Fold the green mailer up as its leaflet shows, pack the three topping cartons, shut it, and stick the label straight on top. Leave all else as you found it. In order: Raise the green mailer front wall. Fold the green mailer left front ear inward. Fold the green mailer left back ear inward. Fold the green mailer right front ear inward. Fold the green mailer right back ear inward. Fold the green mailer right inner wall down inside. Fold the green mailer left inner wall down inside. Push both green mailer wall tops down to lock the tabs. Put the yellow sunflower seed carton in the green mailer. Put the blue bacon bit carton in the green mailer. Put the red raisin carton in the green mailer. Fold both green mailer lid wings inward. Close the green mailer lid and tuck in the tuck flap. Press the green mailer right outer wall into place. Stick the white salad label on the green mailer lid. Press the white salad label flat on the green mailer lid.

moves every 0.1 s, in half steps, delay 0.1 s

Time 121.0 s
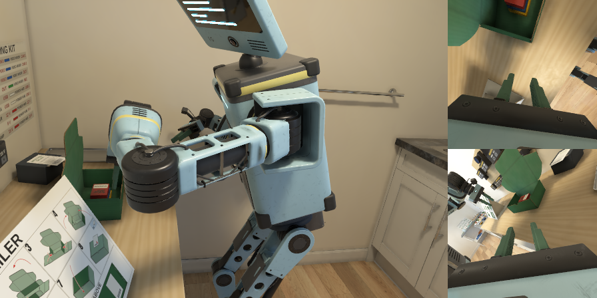C521 R459614563449527418432546558034e559619590 L438611447483599498595517528034e472565376

R474496487509488505500 L486490501503502497500
R446490473517476508500 L472482502507502495500
R433488470520470507500 L463480505507502495500
R435490471519470509500 L465480503507502495500
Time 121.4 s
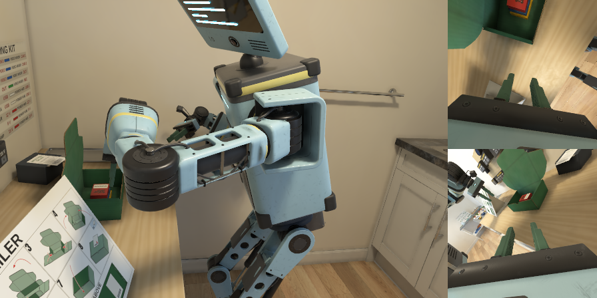C521 R452612559458532415424539552034e544620600 L434609447485599501595514528034e472564377

R437488471520472510500 L468478503507502495500
R439488469520472510500 L468478503508502497500
R437488468519472509500 L468478503510504495500
R436490470519472509500 L466478502508504494500
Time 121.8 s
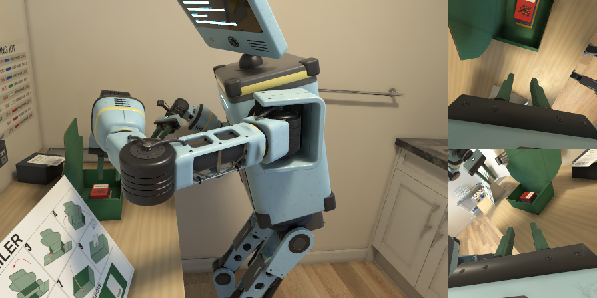C521 R437610553475542413411526538034e519615610 L427604448489599507596509526034e470562379

R436488470520472510500 L465478503507502495500
R437488471520472510500 L468480503507502495500
R437488471520472510500 L466482502507502495500
R436488470520472510500 L463484499508502497500
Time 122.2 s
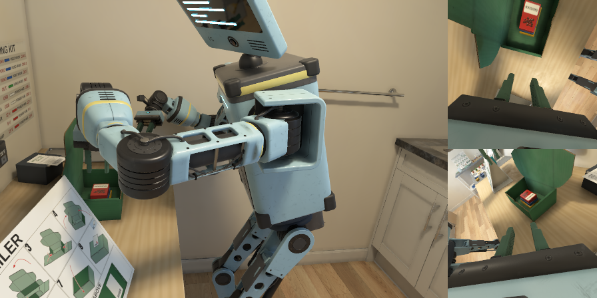C521 R423608546491554416403515520034e493608610 L419599449494599513597503525034e467561383

R436488470519472509500 L464486498505502497500
R437488468519472509500 L463490496504502498500
R437488468520472510500 L461492495
R436486470520472510500 L461496495500500500500
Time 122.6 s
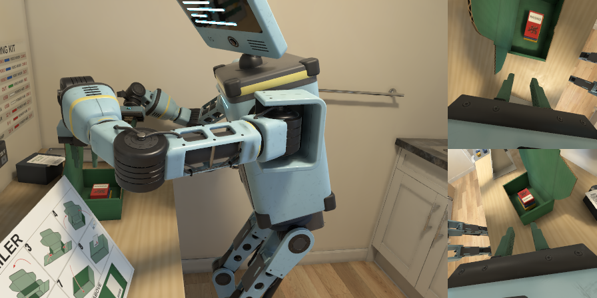C521 R409605539504566425400506499034e471600600 L411596448496598517597500523034e465560387

R437488471519472509500 L461500492
R436490472519472509500e426438448 L463502491
R426494472515482508500e432434444 L465508491e491492516
R418498472506492505500 L470516495
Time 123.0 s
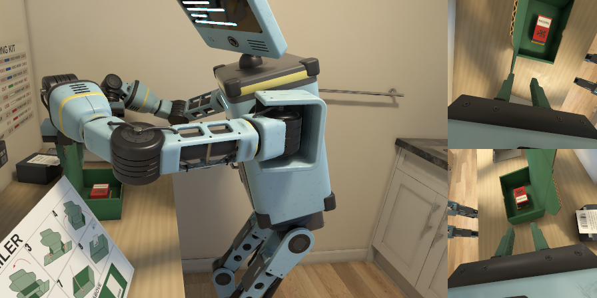C521 R394603533515576437402501479034e453587587 L402596446496598517597500523034e462558391

R426516469503496503500 L480522498
R442534469 L493530502
R466526481 L499518501
R490510494
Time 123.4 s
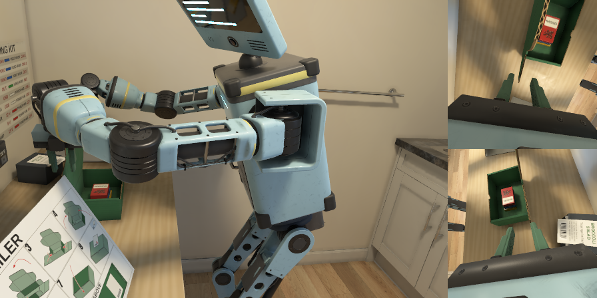C521 R380607526516578439403501475034e445579574 L399602446496599517597500523034e462560393

hold
L501500501
R499502499499502501486 L500504500500500500486
R499512489 L497518500
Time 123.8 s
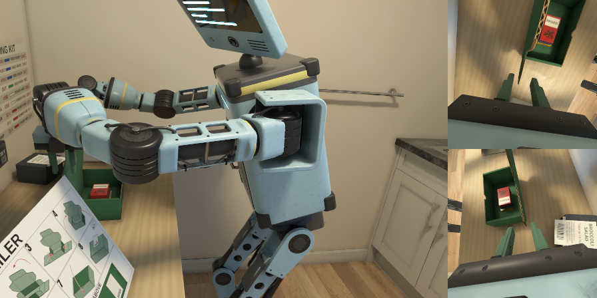C521 R380608526515578439403500476034e446579574 L399601446496598517597500523034e462560392

R502524480 L496530502
R504530477 L496534502
R503526479 L497532500
R502514486 L500520500
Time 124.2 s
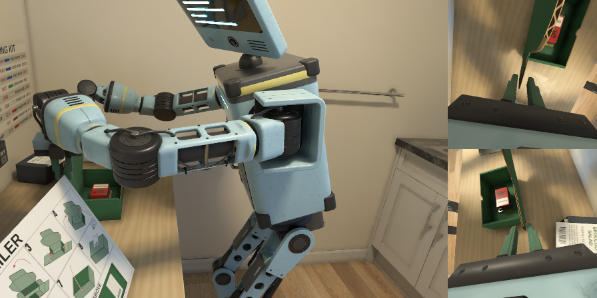C521 R380613522515578439403500477020e446582572 L398608446496598517597500523020e462564393

R501506496 L500506500
hold
R499500501500500500480 L500500500500500500480
hold
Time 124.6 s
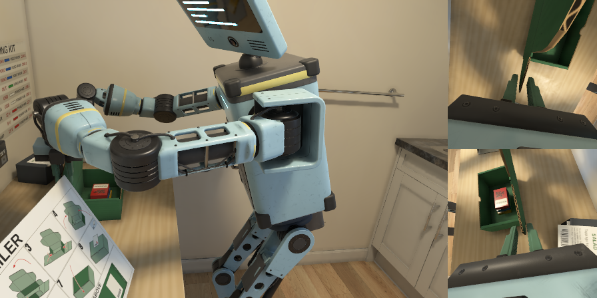C521 R380614521515578439403500477020e446583572 L398609447496598517597500523020e462564393

R500500500 L500500500
hold
hold
hold
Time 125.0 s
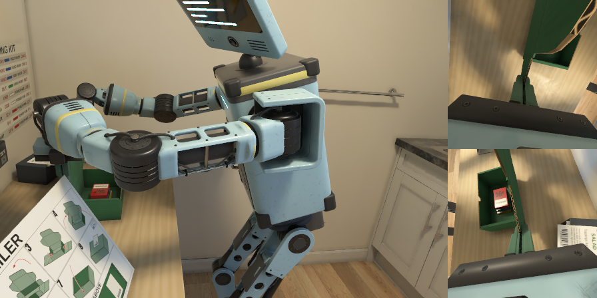C521 R380614521514578439403500477002e446583572 L398609447496598517597500523002e462564393

R507502501500516500500 L506500503500486500500
R513502501499530501500 L512500505500472503500
R517502499500534503500 L515500508500466503500
R517502499499536501500 L513500509500464503500
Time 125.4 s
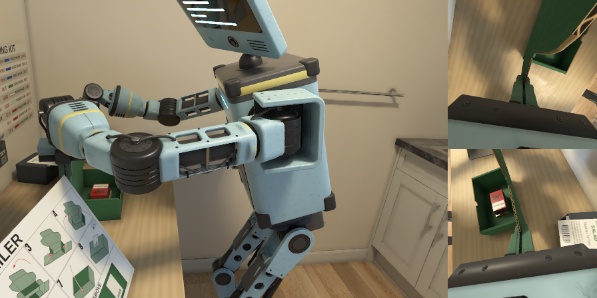C521 R382614521502578437400498495002e452590579 L400610447491598515592502540002e463565391

R517502496499536501500 L513500509500464503500e505498488
R517502496499534501500 L513502509500466503500e506496490
R517504496497534503500 L512500511502466504500
R518504495497536503500 L513502512502464504500
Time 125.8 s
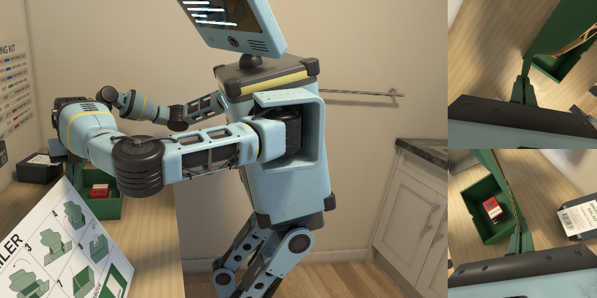C521 R386614521483576438402496522002e460598587 L403610449485598512578504563002e465565388

R518504495497534503500 L512502513502464504500
R517504493497534503500 L511500512502466504500
R515504492497534503500 L509502514502466504500
R515504492497534503500 L509502514502464504500
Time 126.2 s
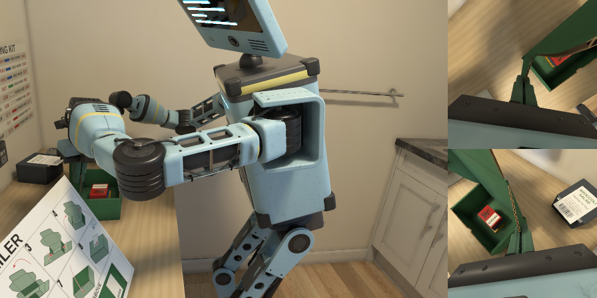C521 R390615520465574443412494547002e467603592 L406610451479597508558506581002e465567388

R515504492497534503500 L511502515503466505500
R515504492496534504500 L511502515503466505500
R514504491496532504500 L508502515503466505500e495500506
R512504489496532504500e515522492 L508502515505466507500
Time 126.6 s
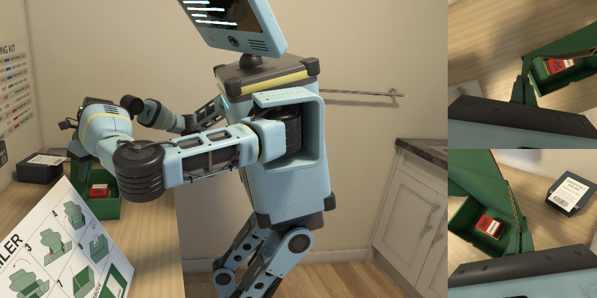C521 R393615518449571452428494569002e473609591 L408611455473596503534506594002e464567389

R512504489495534503500 L506502514505466507500
R512504489495534503500 L506502514505466507500
R512508489495532506500 L506504514505466507500
R511506488493532507500 L506504514505466510500
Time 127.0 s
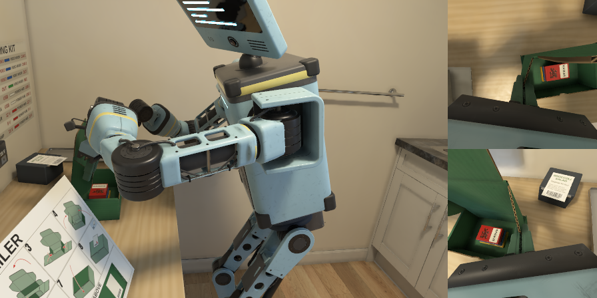C521 R396616516435567464448495585002e476615587 L409612458468595498508505600002e463569392

R511506488492532506500 L506504514505466510500
R511506488492534506500 L505504515506468511500
R509508490491534508500 L505506515506468511500
R509510492492530509500 L506506514505468512500
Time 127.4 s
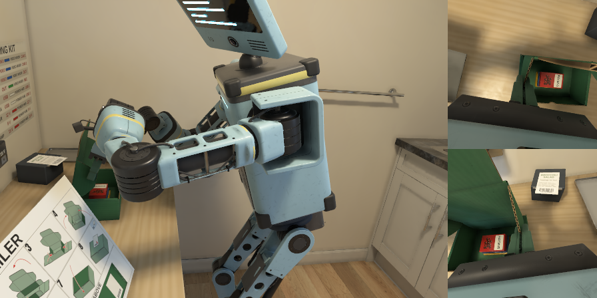C521 R398617513424561478472500596002e481622578 L411613461461592492483502598002e462572396

R510514495491522516500 L509512511502476518500
R511518497491516525500 L513516509499486526500
R513520501492508530500 L516520506496494531500e505514497
R512522505495502533500 L517520505493500532500
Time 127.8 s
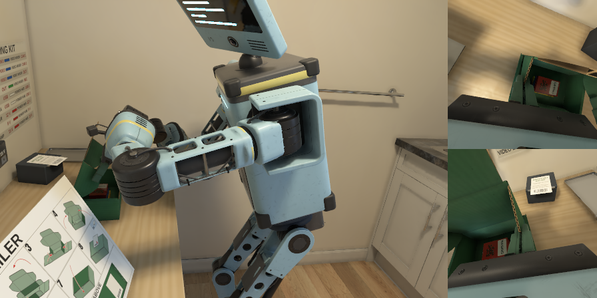C521 R401620512413546483483504599002e491628576 L413616463446583486471498596002e463576397

R509524508498496533500 L517522502490506532500
R506524508500492530500 L517522499489508528500
R506516505502494518500 L510514498494506516500
hold
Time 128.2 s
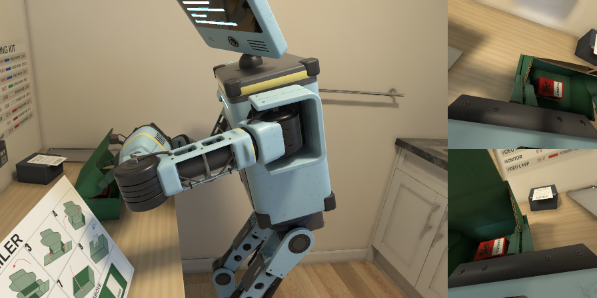C521 R403624513406526478478501598002e502630582 L416620463430570483476500597002e464579397

L500500500501500501500
R497504500500502500500
hold
hold
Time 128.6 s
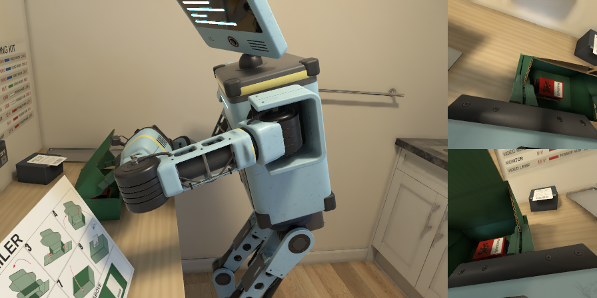C521 R403624513406526478478501598002e503630582 L416621463430570483476499597002e464579397

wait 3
L500496500
hold
hold
R499502501
hold
L503498500501500501510
L503498500500500500508
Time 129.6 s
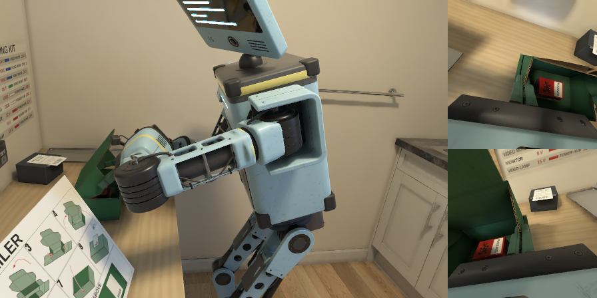C521 R403624513406526478478502598002e503630582 L416620463430569483476499597004e464579397

hold
hold
L513488504
L537462506
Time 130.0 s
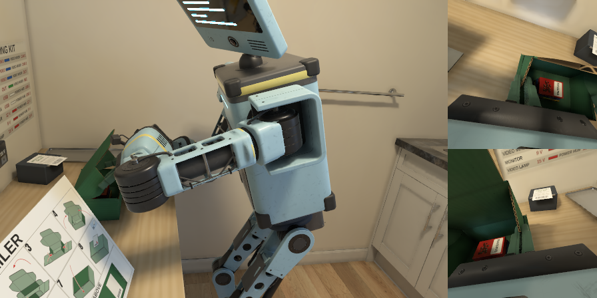C521 R402625513406526479479501598002e503630581 L418619463430570483476500597010e464579397

L546444490e498476485
L536442454e513466453
L519452437499504499540e523466438
L504464450493512496540e521466444
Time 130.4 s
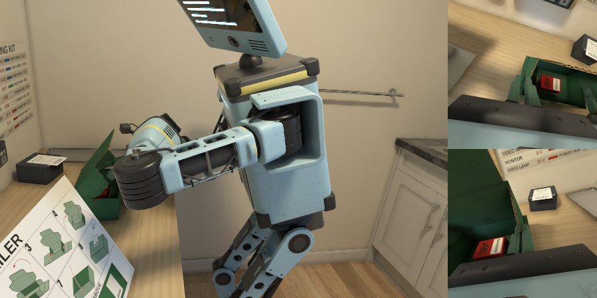C521 R402624513406526479479501598002e502630582 L425607456430569484477500597012e466572389

L496478472487520491540
L491482489484526488529
L487488496484528488500
L486490498482528490500
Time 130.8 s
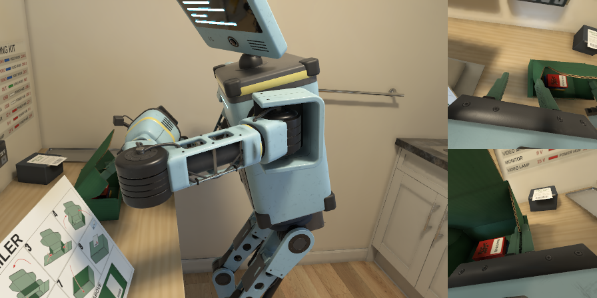C521 R402625513406526479478501598002e502630581 L424603452433573489496512599056e468566382

L487488499482528490500
L487488499482530487500
L486488501482530487500
L486488501482528490500e500470497
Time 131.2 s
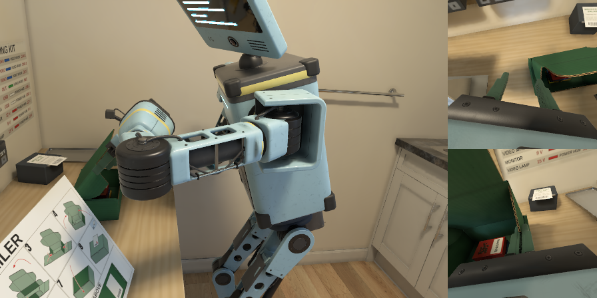C521 R402625513406526479479501598002e502630581 L421600452438578493520524595056e469561381

L487490499482528490500
L487490499484528488500
L489490501484528488500
L487488499482530490500
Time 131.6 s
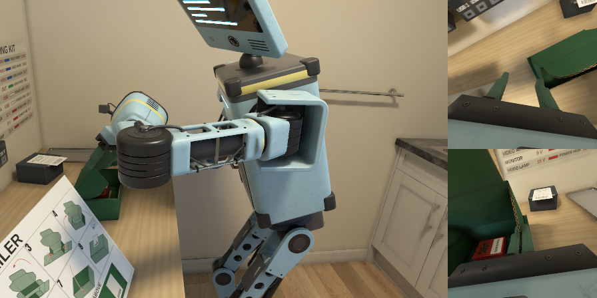C521 R402625513406526479479501598002e503630581 L418598452443582495542534584056e468555381

L489490501482530490500
L489490501484528488500
L487490502482528487500
L489490503482528490500
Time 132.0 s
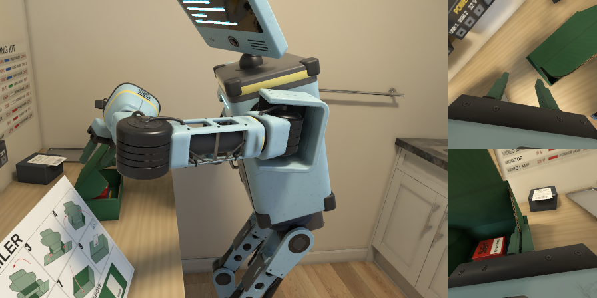C521 R402625513406526479479501598002e503630581 L415596452450587496563539567056e467551382

L489492503482530490500
L489492503482530490500
L490492505481528488500
L492492506482528487500e490478520
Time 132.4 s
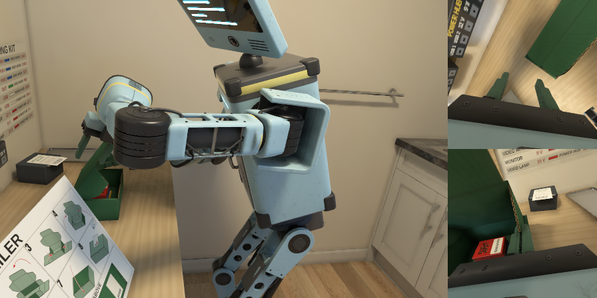C521 R402625513406526479479501598002e503630581 L413594453457590495579541545056e466548386

L491492508484528488500e490478520
L491492508482528490500
L484490524485522492500
L472482555493512496500
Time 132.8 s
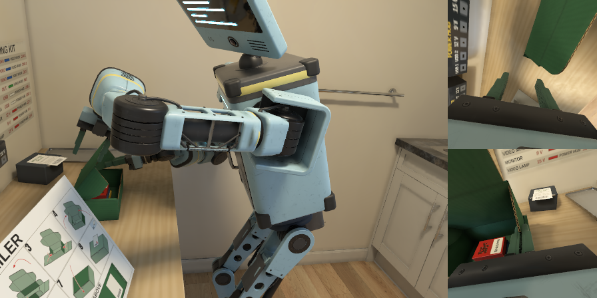C521 R402625513406526479479501598002e502630581 L410592456463592492589538523056e463544392

L468482581
L473488594
L476492599500500500500e474490598
L477492600e482490602
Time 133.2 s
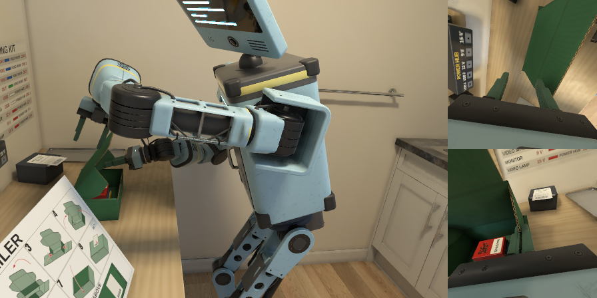C521 R402625513406526479479501598002e502630581 L404589476464593491590537521056e456542412

L485494577
L492498536
hold
hold
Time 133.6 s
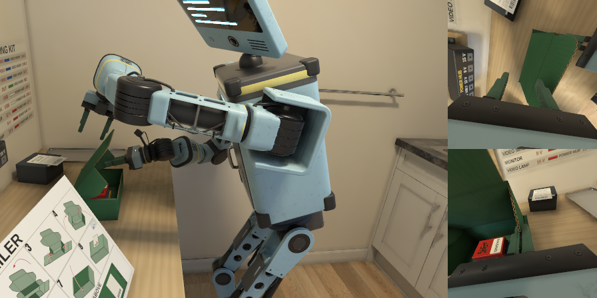C521 R402625513406526479479501598002e502630581 L401588486464593491590537521056e455541423

L501500499
hold
L513516501500502497500
L530536503501504496500
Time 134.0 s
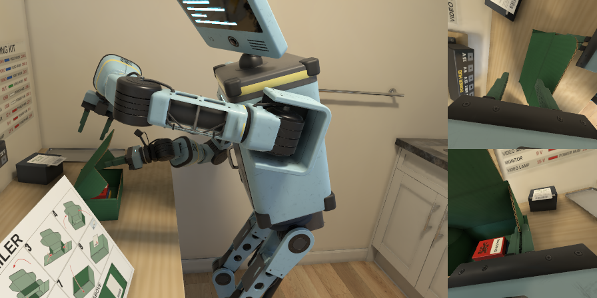C521 R402625513406526479479501598002e503630581 L402589486464593492591537521056e455542422

L534552504504504487500
L527560503504500477481
L517572502504500477500
L503574500502500486470
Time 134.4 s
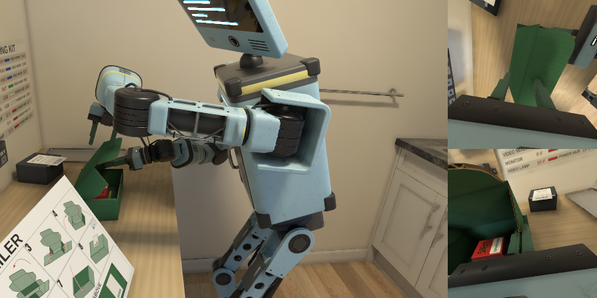C521 R402625514405525480479500598002e503630581 L409601487477597495595524521036e454550421

L486562495499500499500e499526504
L470544492495500514500
L468540490493498526500
L473530492493498532500
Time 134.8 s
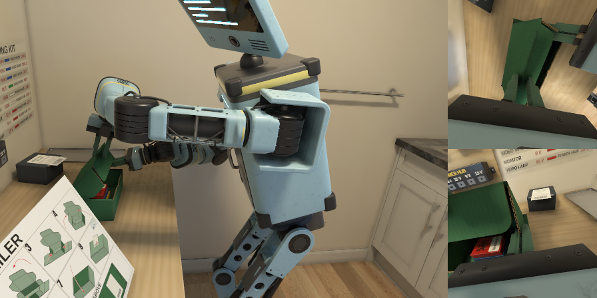C521 R402625514405526481480499598002e503630581 L405608487469595493593532519019e454552421

L481518494496498523500
L490512496498498511500
hold
hold
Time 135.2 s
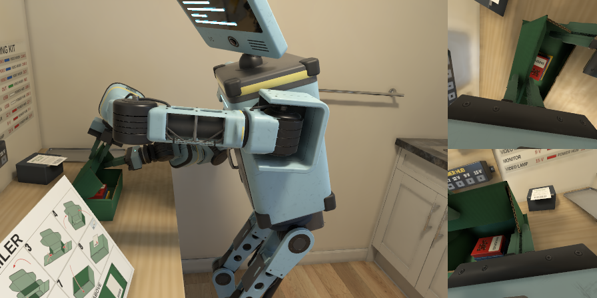C521 R402625514406527481480499598002e502630580 L403610486459591491589542519018e454552420

R500500500500500500500 L497506497500500500500
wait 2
L497504497
hold
R500500500500500500500
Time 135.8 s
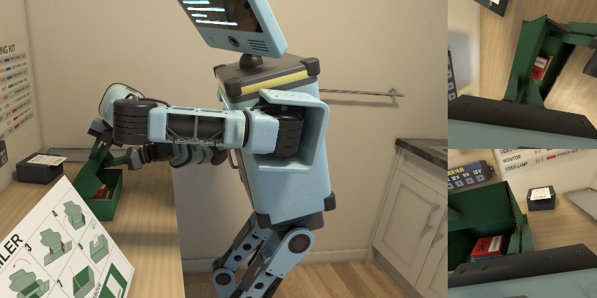C521 R402625514406528482481499598002e502630580 L403610486459591491589542519018e454553420

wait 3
R500500500500500500510
R500500500500500500508
hold
hold
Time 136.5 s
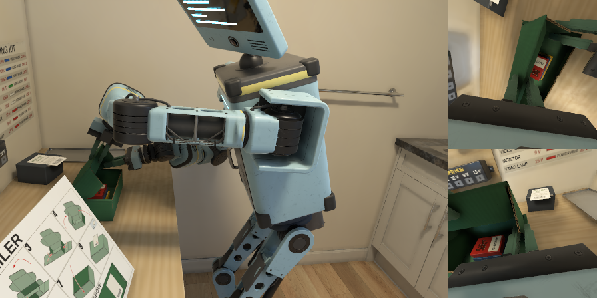C521 R402625514406527482481498598010e502630580 L403610486458591491589542519018e454553420

hold
hold
R510498501496498502500 L501508499499498504500
R536488505495496503500 L508516500495498517500
R549478517 L514524502494500527500
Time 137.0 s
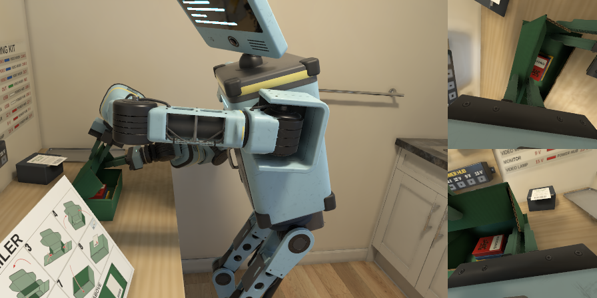C521 R406624514405526480479500598010e505630582 L404611486453588490586548518019e454553420

R536470535499502499500 L517528502492500530500
R511464550 L517530505493500532503
R490458566e492468560 L517536502493498529500
R486466557e489468554 L517536502493498529500
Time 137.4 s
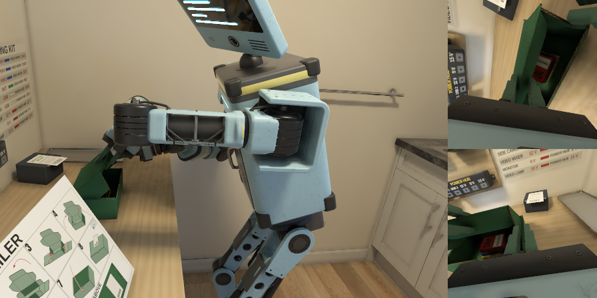C521 R410616524406526480480501598010e507626592 L409616487434574486572568515023e454556422

R490482529e493484526 L517538502495498530500
R497496506e497498506 L514538502496500526500
L507522501496500513500
hold
